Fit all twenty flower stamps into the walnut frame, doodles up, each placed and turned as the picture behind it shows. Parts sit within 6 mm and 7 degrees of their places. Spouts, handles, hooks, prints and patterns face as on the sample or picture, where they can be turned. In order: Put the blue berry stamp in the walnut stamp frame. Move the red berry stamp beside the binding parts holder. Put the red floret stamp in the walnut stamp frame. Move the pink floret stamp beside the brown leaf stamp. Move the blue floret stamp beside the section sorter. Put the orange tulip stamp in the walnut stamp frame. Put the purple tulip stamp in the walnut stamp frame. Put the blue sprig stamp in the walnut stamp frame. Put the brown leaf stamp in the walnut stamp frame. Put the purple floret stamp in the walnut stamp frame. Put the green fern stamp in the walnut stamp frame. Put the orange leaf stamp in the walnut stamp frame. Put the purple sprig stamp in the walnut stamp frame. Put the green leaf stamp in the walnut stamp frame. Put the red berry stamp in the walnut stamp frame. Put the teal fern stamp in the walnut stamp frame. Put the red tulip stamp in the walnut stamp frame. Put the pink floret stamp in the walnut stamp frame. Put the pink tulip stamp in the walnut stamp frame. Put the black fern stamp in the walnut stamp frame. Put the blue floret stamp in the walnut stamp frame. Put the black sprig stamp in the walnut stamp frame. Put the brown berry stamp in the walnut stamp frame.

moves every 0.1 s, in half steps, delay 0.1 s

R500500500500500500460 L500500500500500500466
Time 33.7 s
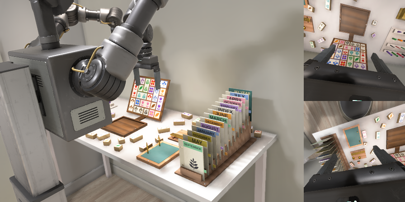C519 R485577520500600500430500572110e512474472 L449579627500600500430500572110e390496611

R502500499500506500460 L502512495500502500500
R503502501500516500460 L507530487500506500500
R509504504500536500460 L515554477500510500500
R514506506500554500471 L524572463500516500500
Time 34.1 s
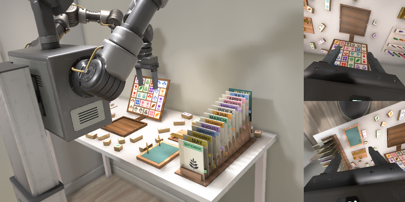C519 R486577520500600500439500579069e513475472 L451584625500600500433500574076e392499612

R520508508500576500500 L532588448500522500500
R523508511500594500500e511510503 L540598434500528500500
R526508511500606500500e509510504 L544606428500532500500e556570509
R526510511500608500500e511512503 L545608425499532498500e564574503
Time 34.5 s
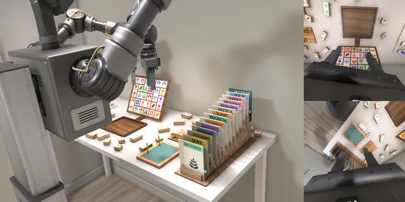C519 R490579522500600500495500600054e515477473 L458604613499600500447500585076e401510614

R527510513500608500500e515516503 L544610428499532498500
R527510513500608500500e515516503 L543606431499530498500
R528510510500608500500e516516505 L538600438500528500500
R525510510500608500500e516516505 L530592449500522500500
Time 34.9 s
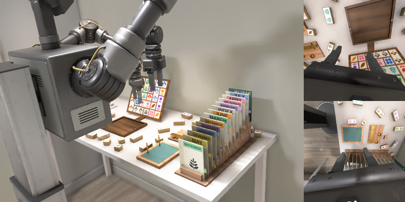C519 R495581524500600500557500582054e517479473 L466623601500600500464500593076e412521613

R526510511502610499500e516518505 L521578462500516500500
R526510511499610498500e516520505 L512564476499510498500
R524510512499608498500e516520505 L506540490
R524510512500608500500e516520505 L502518495
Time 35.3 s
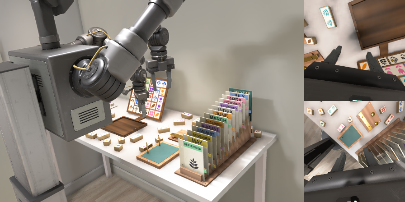C519 R501583527500600500599500511054e522484475 L470638594500600499474500597076e422533609

R526510511502608499500e515520503 L500502500502502499500
R526510511500608500500e516520505
R526510511500608500500e514522506 L500498500500500500500
R526512511500610500500e514522506 L500500500
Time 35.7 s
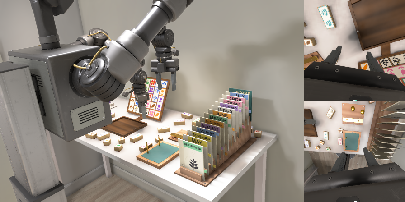C519 R506585529500600500581500441054e525488475 L470639594500600500475500597076e422534609

R527512513499610498500
R526510511499608498500
R526508511500608500500
R525508510500604500500
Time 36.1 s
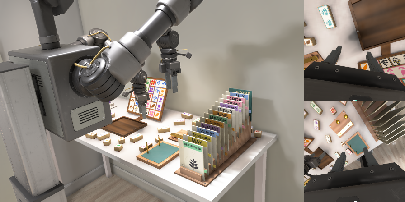C519 R511587531500600500527500404054e527492476 L470639594500600500474500597076e422534609

R523508511500592500500e509516504
R518508509500576500500
R513506507499554498500
R506504504499536498500
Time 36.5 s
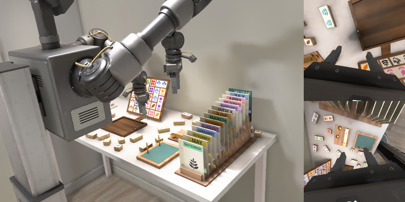C519 R515589533499600500468500405054e530495477 L470639594500600500474500597076e422534609

R504502503500520500500
hold
hold
hold
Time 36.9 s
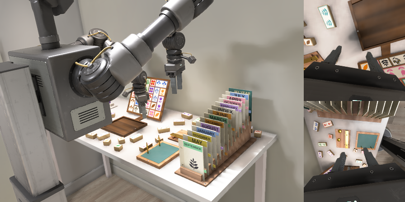C519 R516589534500600500457500410054e531497477 L470639594500600500474500597076e422534609

hold
B500500496
B500500486
B500500472
R503500496 L503498496 B500500458
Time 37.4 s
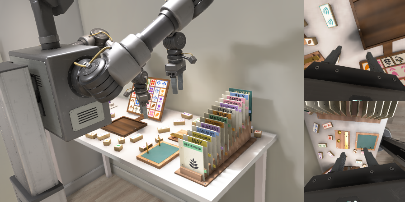C519 R517589531500600499454499411054e531497475 L473639592500600500477500597076e424534609

R503502494 L504498495 B500500446
L504498495 B500500438
B500500432
R499498498 B500500428
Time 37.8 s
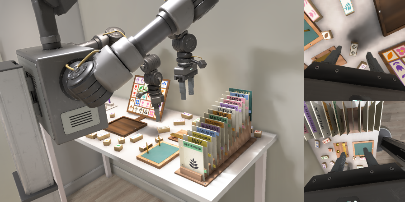C519 R526590510500600500440500420054e529497455 L493639577500600500494500600076e445534603

B500500427
L499500499 B500500429
B500500433
B500500439
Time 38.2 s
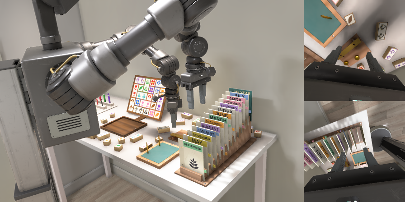C519 R531589478499600500422500437054e520497421 L515639552500600500518500598076e478534586

B500500450
B500500462
L500500504 B500500475
R500500504 L500500504 B500500489
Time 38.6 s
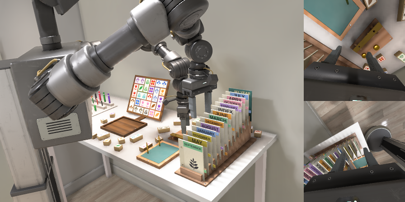C519 R530589461500600500415500447054e512497406 L524639537500600500530500595076e491534576

R499500506 L499500506 B505500504
B515500520
B528501536
R509504508 L504506505 B540502550
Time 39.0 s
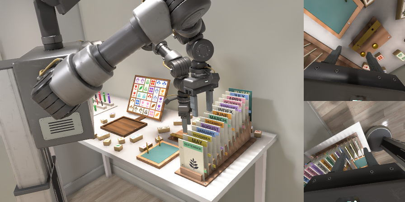C519 R535589470500600500418500443054e522497414 L525638545501600500525500597076e492534582

B548502560
B552503565
L498500503 B554503569
B553503566
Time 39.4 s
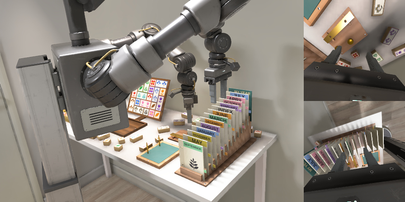C519 R554590499499600500429499430054e545497437 L531639571500600500508500600076e491534599

B549503561
B541502552
L500498497 B532502539
B519501524
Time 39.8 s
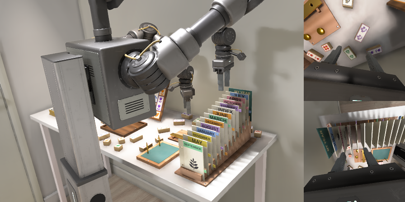C519 R567590532499600499442499418054e570497471 L531639599500600499491501600076e486534620

L497494492 B507501509
R494494487
L499494491
hold
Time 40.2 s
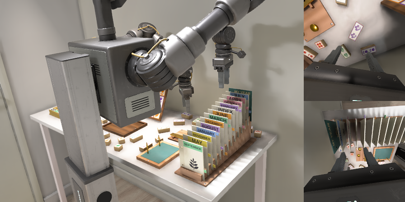C519 R567589536500600500445500417054e574497479 L530639602500600500488500599076e485534625

hold
hold
hold
hold
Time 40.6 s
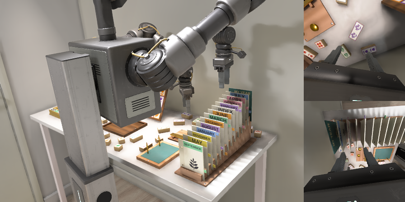C519 R568589537499600500445499417054e574497479 L531639603500600500488500599076e485534624

hold
hold
hold
R505500494500500500522 L511504495500498500500 B500500500
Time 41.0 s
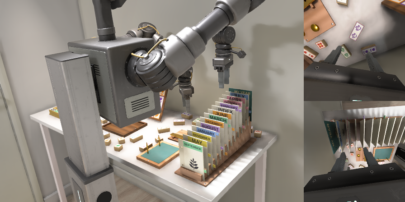C519 R568589537500600500445500417054e574497479 L531639602500600500488500599076e485534624

R510500483 L525506483502494499500
R521500468 L546508468502490496500
R531502456 L568510457502486496500
R534504454 L590514444501482494500
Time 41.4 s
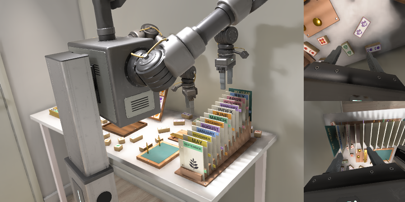C519 R570589533500600500445500417076e576497476 L537640598502600501483500599076e489536621

R532504458 L606516435503480493500e570530412
R523506469 L609516433503478490500e567532401
R513506481 L606516435503478490500e559546400
R506508491 L590516444501482492500e549552409
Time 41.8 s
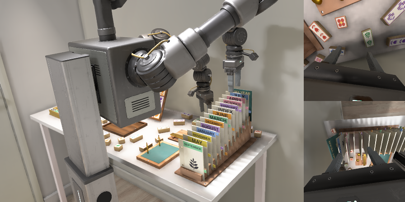C519 R576591525499600500445500417076e578499467 L560644584506600503468499595076e504545600

R502508499 L571518455501486494500e536550416
R498508501 L548518471502490496500e523544435
L530518484500494497500
L513514494
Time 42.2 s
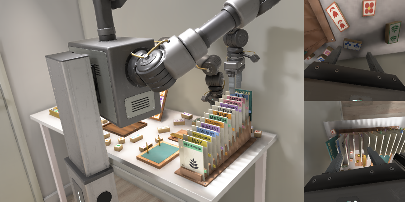C519 R577592524500600500445500417076e579499467 L571647577508600504461500592076e510553586

L503512498
hold
hold
hold
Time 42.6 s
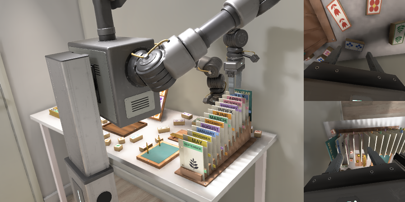C519 R576592524500600500445500417076e579499467 L571649577509600504460500592076e510555585

L498514497500498500500
L493526493
L493534493
L495532496
L499524498
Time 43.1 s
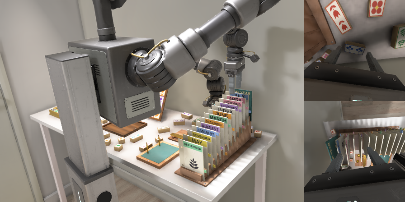C519 R577592524500600500445500417076e579499467 L571653576509600504460500591076e510558584

L499512498502500499478
L499504498
L497500500
hold
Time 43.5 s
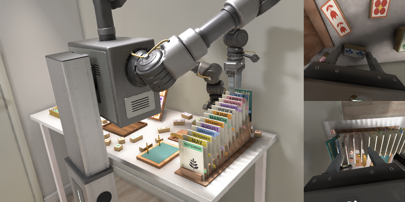C519 R577592524500600500445500417076e579499467 L570656576509599505460500591067e510560583

hold
hold
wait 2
R508498504503500500475 L500486500
R517496510506500501500 L498472501
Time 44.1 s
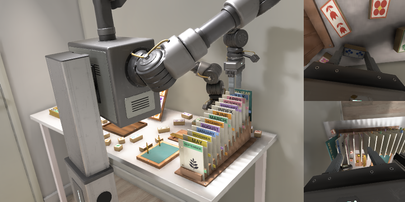C519 R577592524500600500445500417076e579499467 L570656576509599504460500591062e510560584

R530492518510502503500 L488464504500508500500
R542490524513502505500 L471466508500520503500
R556488534519502506500e509512481 L448470517501538504500
R566486542523502508500 L424476524502554506500
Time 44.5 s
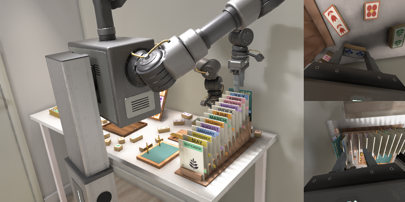C519 R583590528497600507444504417051e581501464 L567650577509600504468499595062e507553593

R572486543524502510500 L400480531502570506500e456444594
R572488543524502510500 L382482537501584509500
R572494543523502508500 L371484539501590509500
R566500542523502508500 L371484539500592507500
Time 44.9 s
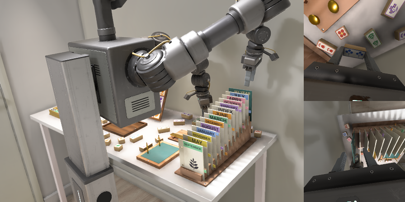C519 R596588536491597521442512419051e583505462 L550646582507600502510497599062e500545607

R557512536519502506500 L371484539500594507500
R544524528516500506500 L371484539499594508500
R527534518510500503500 L370486538497592507500e420478574
R515540507506502501500 L371486539497592507500e409496576
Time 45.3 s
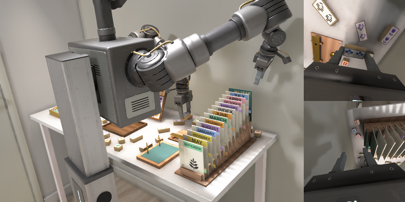C519 R607590543486593534441520422051e585513464 L524643590503600499568498574062e486536623

R508542504503502500500 L371486539496592505500e403504571
R505544504503500500500 L371488539495592503500e397500565
R502546503 L373490538494592502500e386508563
R500552500 L373494538494592502500e381510557
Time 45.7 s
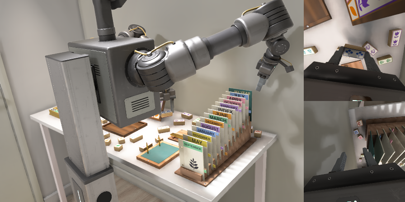C519 R610600545485592537441521423051e588520465 L496640598499600496599502511062e461536641

R499556498 L376502536494590502500e378526549
R499556498 L382508537494586502500e380528538
R500558500 L399516530494574502500e395530528
R500558500 L421522524494558499500
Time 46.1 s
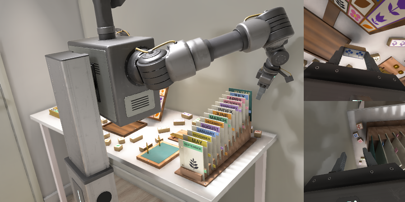C519 R610609545485592537441522423051e589525466 L474640605495600494591502458062e443539648

R501558502 L447524518497540500500e436530511
R500562497 L466528511498526501500e457538506
R502556499 L485524503e481530504
R502552499 L496518501500504500500e494514502
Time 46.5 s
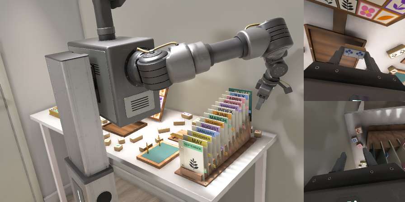C519 R610621545485592537441521422051e590533468 L462645609493599493574500433062e429546650

R500552500 Le498506501
R499554498 L500504500
R500552500
R500552500
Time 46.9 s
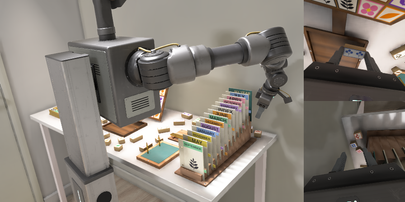C519 R610633544485592537441521422051e590541470 L461647609493600493573500431062e428548650

R498552501
R500550500
R500540500
R499530498
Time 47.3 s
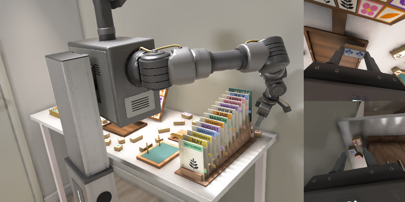C519 R610642545485592537441522422051e590547472 L461647609493600493573500431062e428548650

R499516498
R500506500
hold
hold
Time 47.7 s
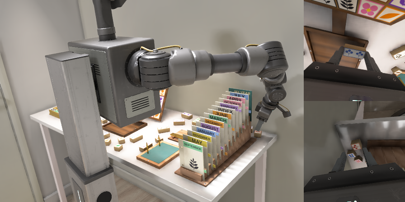C519 R610647545485592537441522423051e589550472 L461647609493600493573500431062e428548650

hold
R500502500 L500514500
R500508500 L498526501
R500518500 L497534500
R498524501e497510510 L500532500
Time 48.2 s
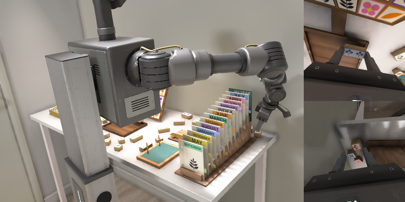C519 R610648545485592537441522423051e589551473 L461651609493599493573500431062e428551650

R497530500 L503524500
R497534500 L507514500500500500510
R499532498 L507504500500500500504
R500524500
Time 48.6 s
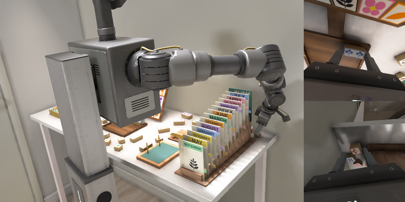C519 R610654545485592537441522423051e588555475 L462655609493599493573500431062e430554650

R500516500
R498510501500500500471
R500506500
hold
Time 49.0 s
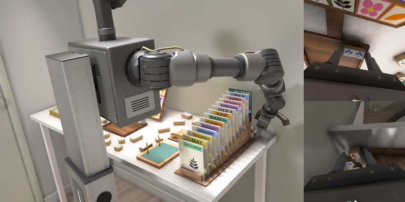C519 R610657545485592537441522423051e588557476 L462655609493599493573500431066e430554650

hold
R500500497
hold
hold
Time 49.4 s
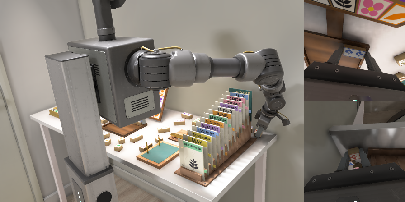C519 R610656545485592537441522423030e588557476 L462655609493599493573500431066e430554650

hold
hold
R499490498 L500480500
R499474498 L502460499
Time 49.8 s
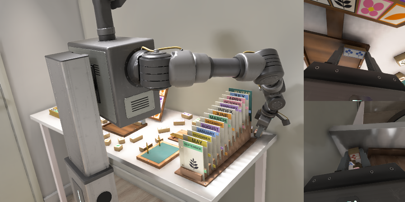C519 R610656545485592537441521423030e588556475 L462654609493599493573500431066e430553650

R501460502 L513442494
R500458500 L527436486502502499478
R500460500 L550436474
R502460499 L573446465502504499500e586456486
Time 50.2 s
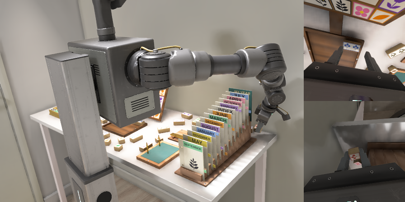C519 R610648545485592537441522423030e589551473 L467642606494600493572500431064e434545650

R500458500 L597464454500504497500e614466471
R502452499 L614480447502504496500
R500448500 L624496440502506496500
R500446500 L623506438503506498500
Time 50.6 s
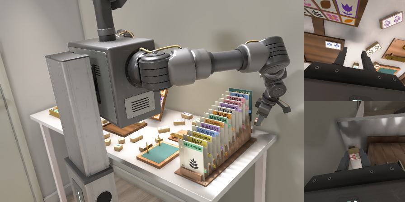C519 R610639545485592537441522423030e590544471 L489637596495600495570500428044e459541643

R500442500 L623516438503506498500
R498438501e500454490 L624518440502504496500e611512429
R498436501e499452491 L624522440504504495500e602514423
R498434501e498454490 L622524441504506495500e597518415
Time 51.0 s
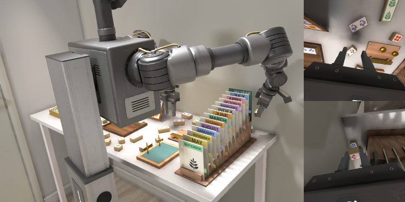C519 R610628545485592537440522423030e590539469 L510640586496600497568500426044e477543632

R499436498e498458490 L619524443504506495500e586520417
R500432500e495454489 L614522447e574520411
R500432500 L597520454502504496500e562518422
R500432500 L578520465502504496500e546514433
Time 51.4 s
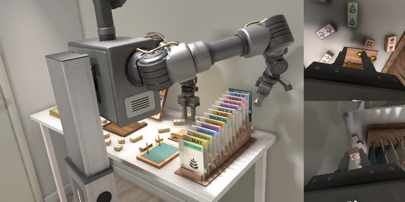C519 R610615545485592537440522423030e590529467 L534644574498600499565500424044e495546615

R493436505 L553518478e531516454
R488438511 L532514487e518512470
R484444512 L514514495
R486440515 L506510501
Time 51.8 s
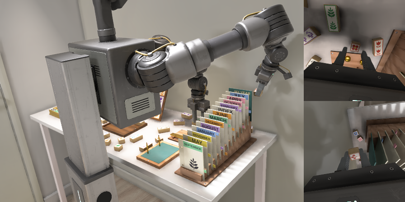C519 R608601546485592537441522423030e587520466 L544648570499600500564500423044e502550604

R477454519
R468464525
R468476525500498500500
R475482520
